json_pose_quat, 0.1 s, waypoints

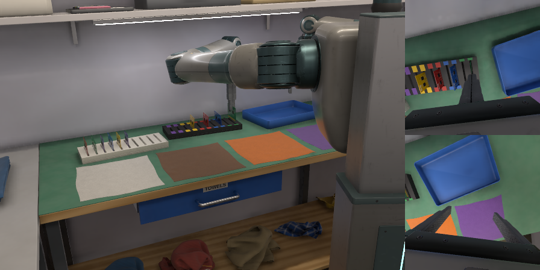R 669 28 160, 0 0 -100, 0 -100 0, 128. L 696 338 88, 0 -1 -100, 34 -94 1, 1. Base. Camera -877 389 534, 94 5 -34, 4 -100 -4
{"right": {"position": [0.669, 0.028, 0.160], "rotation": [0.001, 1.000, 0.000, -0.001], "gripper": 0.128}, "left": {"position": [0.696, 0.338, 0.088], "rotation": [0.003, 0.985, 0.174, 0.002], "gripper": 0.001}, "base": [0.000, 0.000, 0.000]}

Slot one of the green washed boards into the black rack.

{"right": {"rotation": [0.000, 1.000, 0.000, -0.001]}, "left": {"position": [0.695, 0.339, 0.082], "rotation": [0.000, 0.983, 0.181, 0.003]}}
